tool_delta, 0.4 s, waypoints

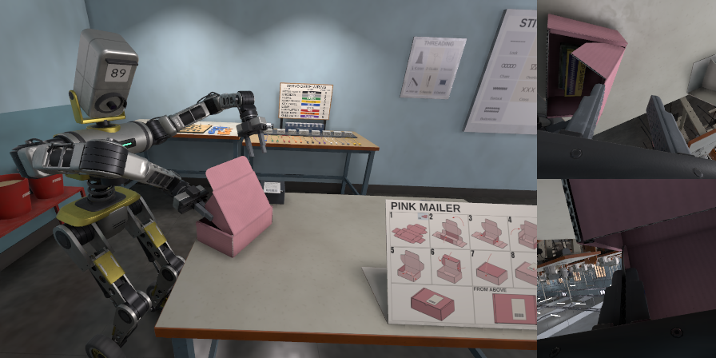R -174 423 682, 79 36 -50, 54 -1 84, 2. L -33 260 891, 26 88 -38, 83 -41 -38, 47. Base. Camera 541, 1 39 92, 100 -4 0

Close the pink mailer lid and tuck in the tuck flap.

R500500501500500500498 L405515518503502514515 B500500500
